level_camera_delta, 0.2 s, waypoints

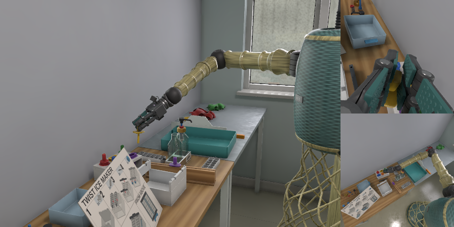R -157 476 1519, -73 49 -47, -54 0 84, 11. Camera 1545, 0 27 96, 100 1 0

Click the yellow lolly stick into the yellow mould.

R464508510500487500489
